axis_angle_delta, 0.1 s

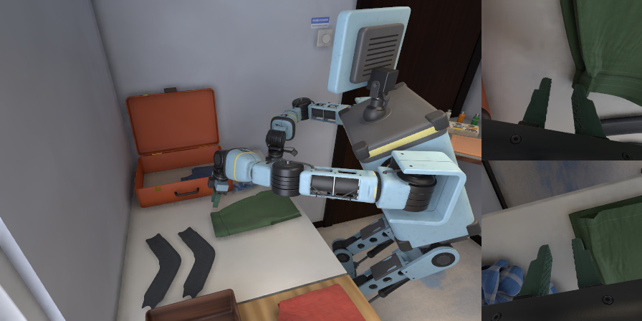R 453 -162 50, -1 2 -100, -40 92 2, 25. L 694 51 52, 25 12 -96, -41 91 0, 26. Base. Camera 415 917 773, 16 -85 -50, -99 -16 -3

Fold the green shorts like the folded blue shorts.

right position: 0.0 -0.2 1.2; rotation: -0.79 -0.61 0.00 0.7
left position: 0.0 -0.2 0.8; rotation: -0.71 -0.70 -0.10 0.4
base: 0.0 0.0 0.0
